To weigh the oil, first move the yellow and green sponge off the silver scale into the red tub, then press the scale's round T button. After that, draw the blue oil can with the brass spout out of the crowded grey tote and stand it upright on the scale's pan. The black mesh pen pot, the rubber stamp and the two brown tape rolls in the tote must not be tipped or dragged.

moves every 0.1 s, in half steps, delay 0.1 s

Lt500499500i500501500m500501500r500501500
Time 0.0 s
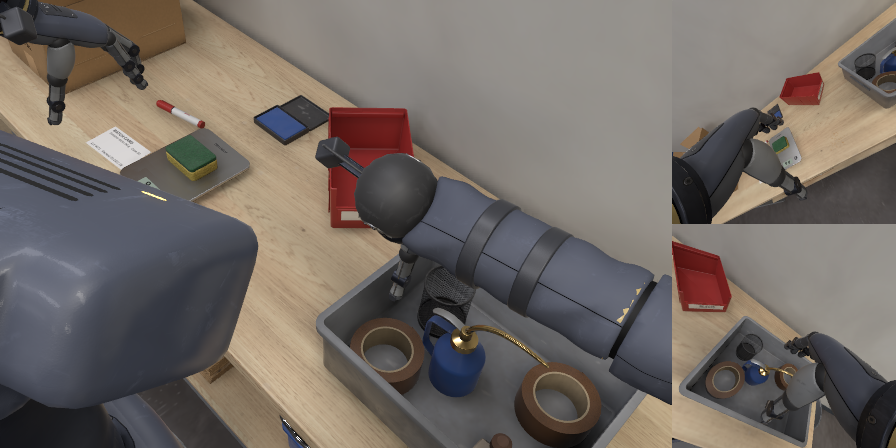C547 R532646372500600500572500570096t515488623i521606624m504606625r487607622l472604602e572593297 L428623418500600500428500430096t515512623i521394624m504394625r487393622l472396602e352592350

R509500489 L500508510t500496501i500505501m500505500r500505500l500503502
R524500473 L500520528i500506501
R542500454 L504534547502500501500t500494501i500505501m500505500r500505500l500503502
R553500440 L504544562i500502500m500500501r500504500l500503502
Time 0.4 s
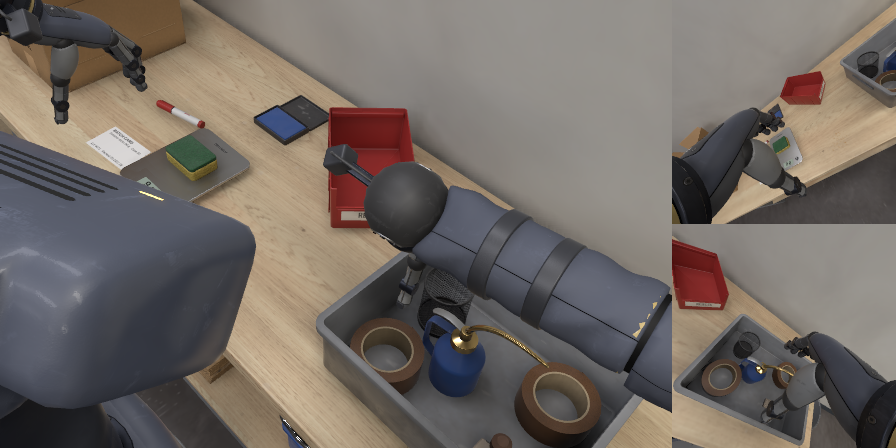C547 R535646368500600500572500570096t515488623i521606624m504606625r487607622l472604602e574593294 L428626422500600500428500430095t515509624i521400625m504398625r488398622l472398604e352592352

R563500428 L504552572504500501500t500491502i500504501m500501500
R569500420 L502560581506500502500t500499500i500499500
R572500417 L501564585507500503500t500495501i500502501m500502500
R573500415 L503564587509500505500t500491501i500505501m500503500
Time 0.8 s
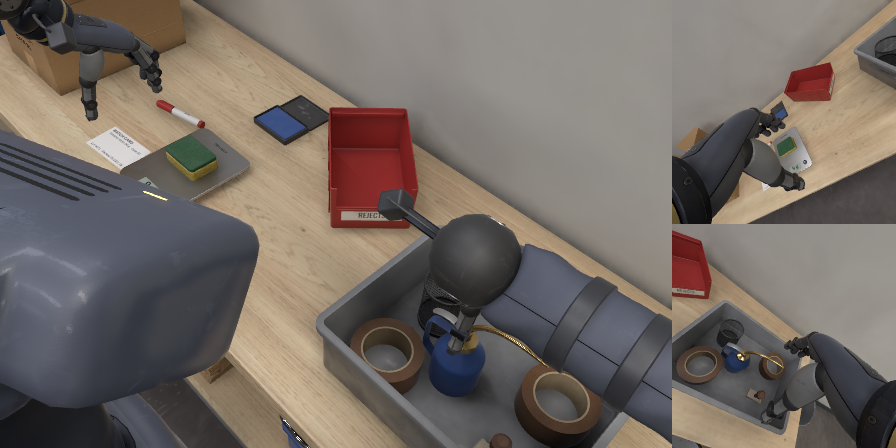C547 R549646352500600500572500570096t515488623i521606624m504606625r487607622l472604602e584594277 L429637438499600502428501430087t515502625i521402626m504400625r488401622l472401605e355594362

R575500416 L504562588509500505500t500488501i500507501m500504500
R573500418 L503564587507500503500m500503500
R568500421 L501564588507500503500t500510499i500495499m500499500
R563498428 L501564588507500503500
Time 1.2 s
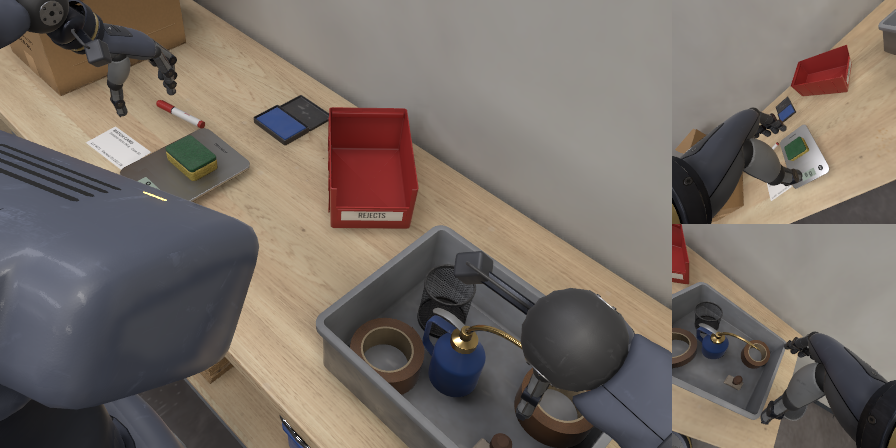C547 R564646334500600500572500570096t515488623i521606624m504606625r487607622l472604602e589598251 L429651457496600507428502431071t515491626i521408627m504403625r488401622l472401605e361599375

R557498435 L503564589509500502500t500511498m500499500
R548500443 L502564591510500503500
R540502453 L501566588509500505500
R536500462 L502568584507500503500
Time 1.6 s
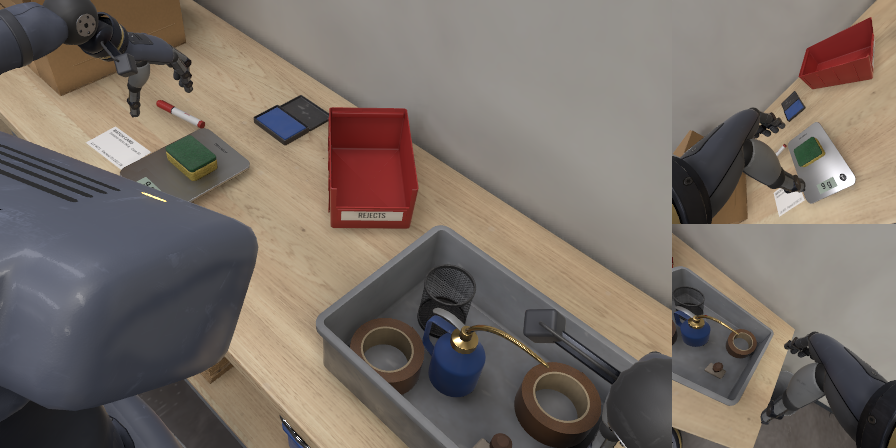C547 R575646321500600500572500570096t515488623i521606624m504606625r487607622l472604602e587602229 L430665476494599512428504431087t515504624i521402626m504402626r488401622l472401605e370608387

R524500473 L503572579507500503500
L501576572507500503500
R501500498 L501576560507500503500
L500572548507500503500
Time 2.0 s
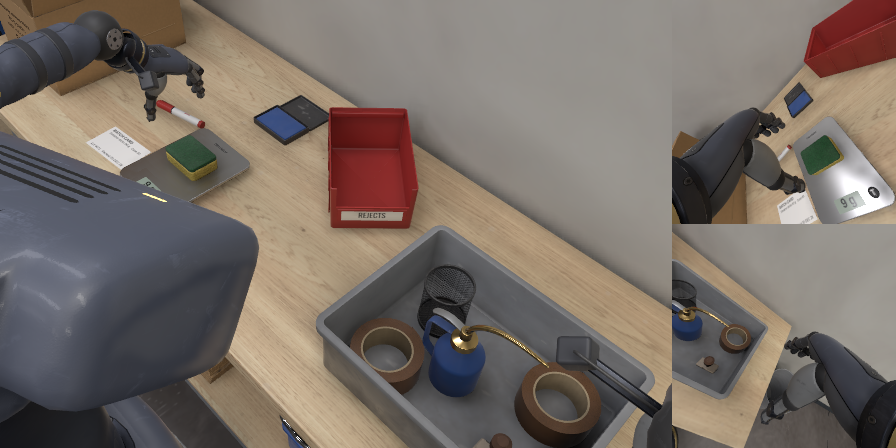C547 R579646316500600500572500570096t515488623i521606624m504606625r487607622l472604602e585604221 L430680492492598516427505431088t515504624i521402626m504402626r488401622l472401605e381619397

L500566536
L501558524504500501500
L500550513
L501542506
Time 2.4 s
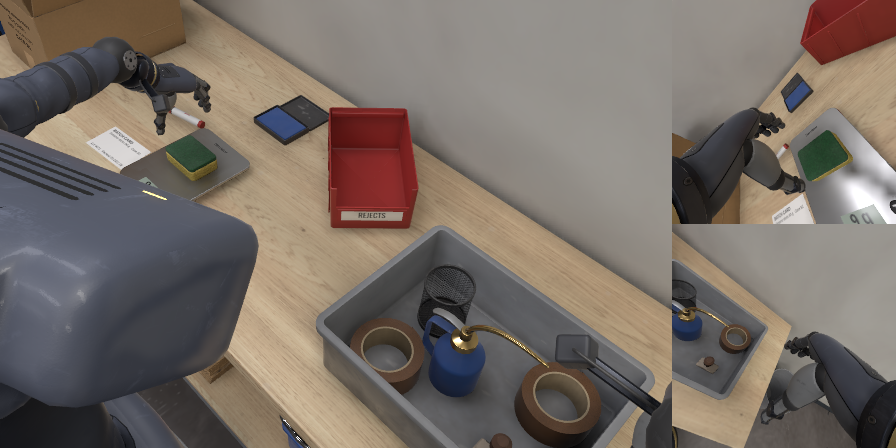C547 R579646316500600500572500570096t515488623i521606624m504606625r487607622l472604602e585604221 L431694499491598519427506432088t515504624i521402626m504402626r488401622l472401605e391627402

L500528503
L502512501
hold
hold
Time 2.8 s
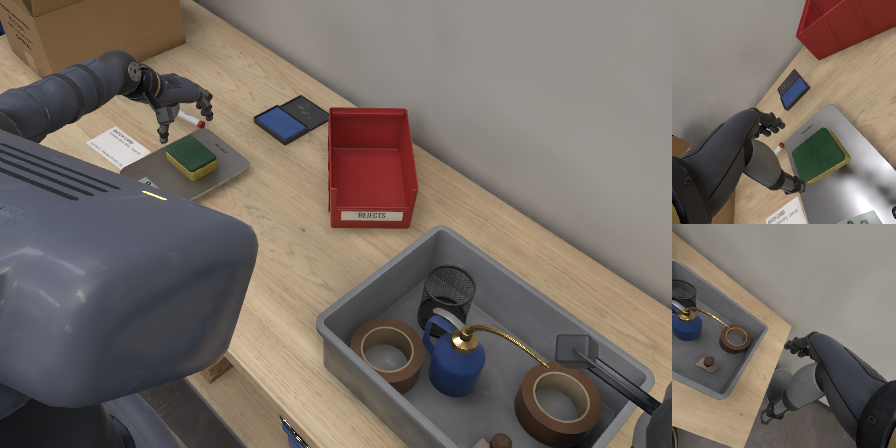C547 R579646316500600500572500570096t515488623i521606624m504606625r487607622l472604602e585604221 L431699499491598520427507432088t515504624i521402626m504402626r488401622l472401605e394631403

L498498499
hold
L498504499
L501520493
L502536488
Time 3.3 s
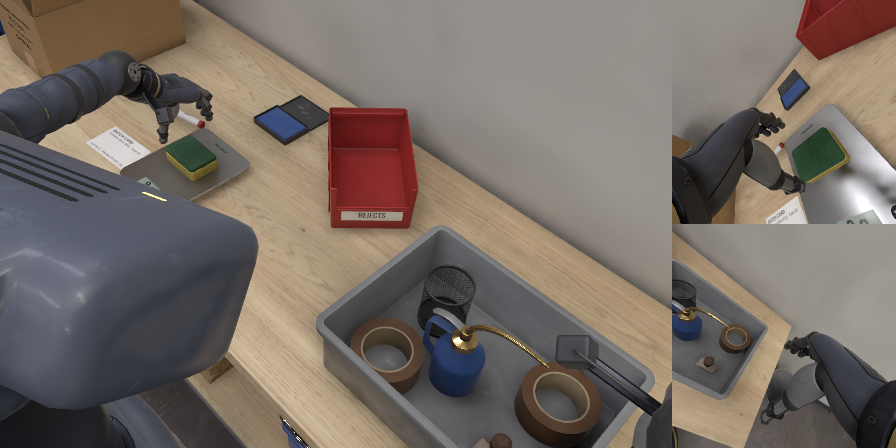C547 R579646316500600500572500570096t515488623i521606624m504606625r487607622l472604602e585604221 L431699499490598520427507432088t515504624i521402626m504402626r488401622l472401605e393631403

L503550490
L501554493e514520501
Re498492499 L502550497
L500542500
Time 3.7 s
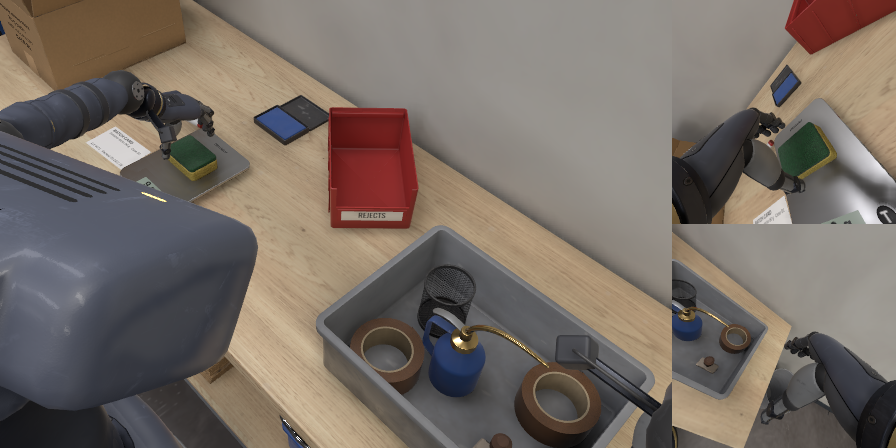C547 R579646316500600500572500570096t515488623i521606624m504606625r487607622l472604602e585604221 L431709497491598519427507432088t515504624i521402626m504402626r488401622l472401605e395635402

L501534498
L498524499
L501512498
hold
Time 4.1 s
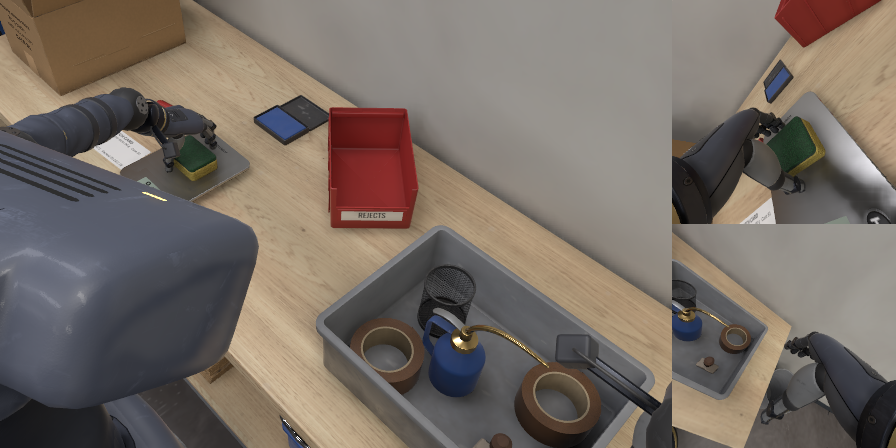C547 R579646316500600500572500570096t515488623i521606624m504606625r487607622l472604602e585603221 L431716497491598520427507432088t515504624i521402626m504402626r488401622l472401605e399639402

hold
L500500500
hold
Lt500494500i500503500m500504500r500505500l501502501
Lt500487500i500510500m500511500r500512500l501508503
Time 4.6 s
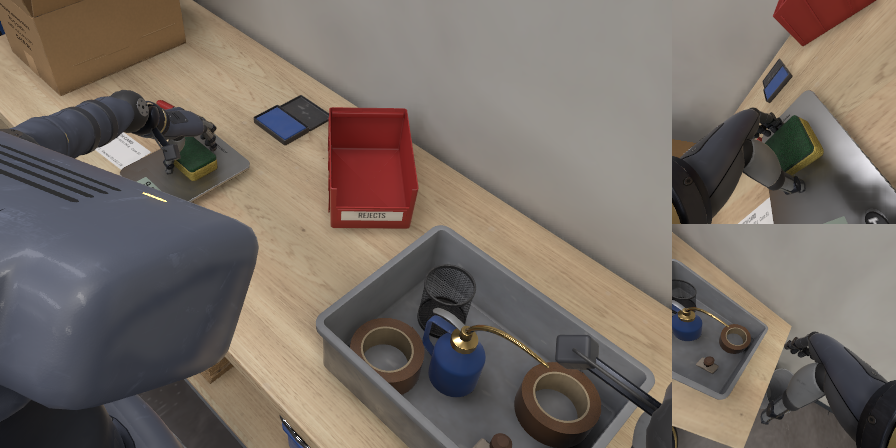C547 R579646316500600500572500570096t515488623i521606624m504606625r487607622l472604602e585603221 L431717497491598520427507432087t515504624i521402626m504402626r488401622l472401605e399640402

Lt500487500i500510500m500512500r500512500l501508504
Lt500488500i500509499m500512500r500512500l500508503
Lt500495500i500509500m500505500r500505500l500509501
Lt500495500i500504500m500505500r500505500l500505501
